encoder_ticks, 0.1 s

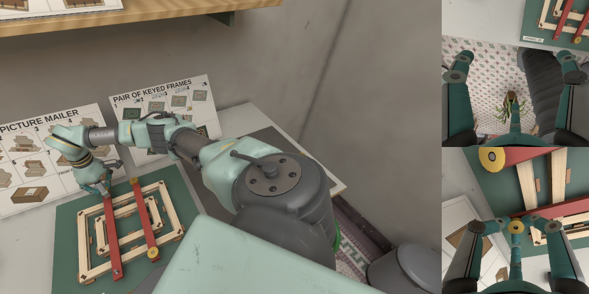R joints 66 31 -71 62 -144 104 79, 601 -280 72, -1 -1 -100, -11 99 -1, 23, tips 0 -18 146, 17 10 146, -16 11 146. L joints 109 27 -94 108 -108 109 -45, 444 86 345, 0 0 -100, 0 -100 0, 142, tips 0 82 147, 71 -41 147, -71 -41 147. Torso joints 506. Base. Head -65 44. Camera 63 -75 685, 29 -65 -70, -91 -42 0
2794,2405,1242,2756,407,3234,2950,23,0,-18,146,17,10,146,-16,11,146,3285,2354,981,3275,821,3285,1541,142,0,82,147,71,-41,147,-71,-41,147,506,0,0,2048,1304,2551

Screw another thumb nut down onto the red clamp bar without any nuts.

2765,2395,1308,2760,334,3285,3342,8,-2,-3,139,1,2,138,5,-4,132,3285,2354,982,3276,821,3286,1542,142,0,82,147,71,-41,147,-71,-41,147,506,0,0,2048,1304,2551
